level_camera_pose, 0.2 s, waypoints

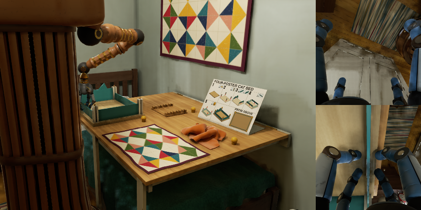R -518 577 1855, -7 100 6, -97 -8 21, 51, tips 0 -36 178, 34 0 178, 0 35 178, -34 -1 178. L -1023 605 1888, 0 100 0, 98 0 20, 195, tips 0 110 179, 110 0 179, 0 -110 179, -110 0 179. Base. Camera 645, 0 29 96, 100 -2 0
R370644714493600506403492521051t500500500i500500500m500500500r500500500 L244651722500600500598500520195t500500500i500500500m500500500r500500500 B500500500

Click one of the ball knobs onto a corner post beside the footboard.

R371641714493600506403492521051i502500500r499500500
